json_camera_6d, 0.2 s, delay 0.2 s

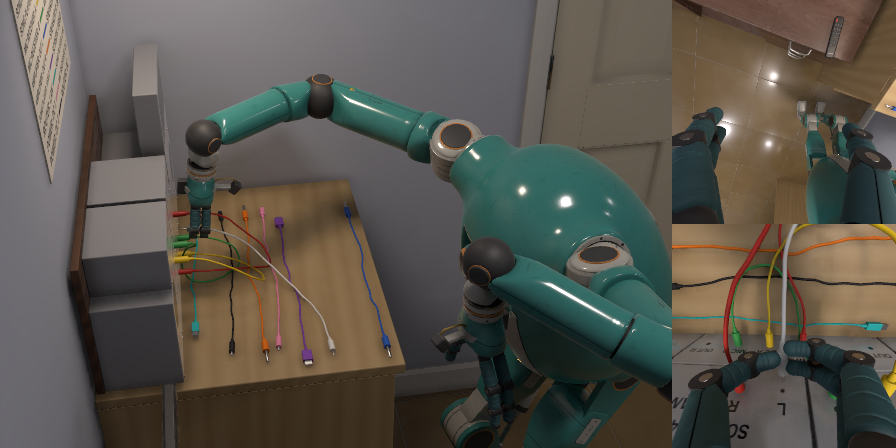R -294 14 2010, -15 78 61, 20 62 -76, 3, tips 0 -12 130, 12 8 131, -12 9 132. L 213 244 1449, 1 81 58, -42 -53 74, 126, tips 0 75 145, 12 -74 147, -12 -74 147. Base. Camera 1305, -1 -81 -58
{"right": {"position": [-0.294, 0.014, 2.010], "rotation": [0.969, -0.010, 0.245, 0.198, 0.623, -0.756], "gripper": 0.003, "thumb": [0.000, -0.012, 0.130], "index": [0.012, 0.008, 0.131], "middle": [-0.012, 0.009, 0.132]}, "left": {"position": [0.213, 0.244, 1.449], "rotation": [-0.908, 0.250, -0.335, -0.418, -0.526, 0.741], "gripper": 0.126, "thumb": [0.000, 0.075, 0.145], "index": [0.012, -0.074, 0.147], "middle": [-0.012, -0.074, 0.147]}, "base": [0.000, 0.000, 0.000]}

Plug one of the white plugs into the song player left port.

{"right": {"position": [-0.297, 0.012, 2.009], "rotation": [0.974, -0.045, 0.220, 0.200, 0.622, -0.757], "gripper": 0.000, "thumb": [0.000, 0.006, 0.117], "index": [0.012, -0.006, 0.121], "middle": [-0.012, -0.008, 0.121]}, "left": {"position": [0.213, 0.244, 1.449], "rotation": [-0.908, 0.250, -0.335, -0.418, -0.526, 0.741], "gripper": 0.126, "thumb": [0.000, 0.075, 0.145], "index": [0.012, -0.074, 0.147], "middle": [-0.012, -0.074, 0.147]}, "base": [0.000, 0.000, 0.000]}
